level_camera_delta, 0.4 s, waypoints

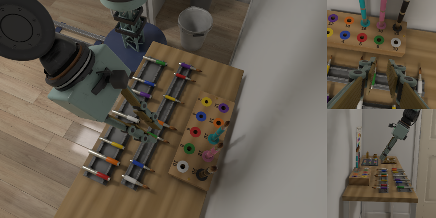R -39 484 148, 48 86 -19, -38 1 -93, 25. Camera 1427, -1 92 39, 100 1 0

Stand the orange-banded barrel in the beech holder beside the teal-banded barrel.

R411528469520500552500
